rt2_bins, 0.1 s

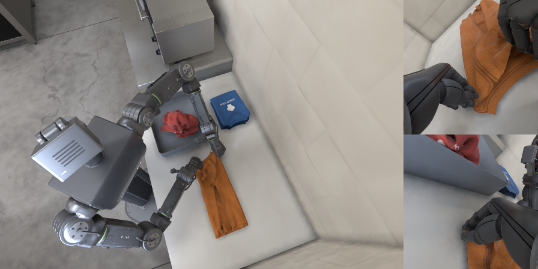R 265 215 14, 1 0 -100, -4 100 0, 1, tips 13 31 106, 19 43 106, 4 45 105, -11 39 103, -23 40 91. L 355 320 15, 0 0 -100, -84 55 0, 0, tips 10 -46 102, 16 -41 105, 4 -32 101, -11 -38 102, -23 -40 92. Base. Camera 488 -47 1208, -20 34 -92, 92 40 -5

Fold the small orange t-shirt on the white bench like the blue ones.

0 128 128 128 128 128 128 255 128 128 128 128 128 128 128 128 128 128 128 128 128 128 128 128 129 132 128 128 128 212 127 143 130 128 116 129 128 117 130 127 119 129 129 117 128 128 128 128
